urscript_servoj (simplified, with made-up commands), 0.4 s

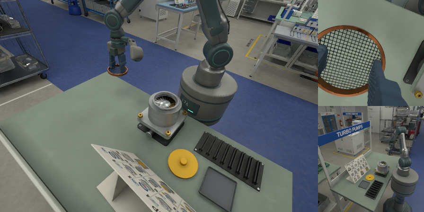R joints 40 27 108 5 50 -58, 424 -308 209, -1 9 -100, -25 96 9, 64. Torso joints 241. Base. Camera 783 330 647, -53 -49 -69, -74 67 10
servoj([0.6966, 0.4671, 1.8769, 0.0850, 0.8668, -1.0056])
rq_move(73)
set_torso([0.241])
set_base([0.000, 0.000, 0.0000])

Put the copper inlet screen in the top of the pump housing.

servoj([0.5564, 0.3065, 2.0691, 0.0992, 0.8634, -0.9529])
rq_move(67)
set_base([0.000, 0.000, -0.0004])
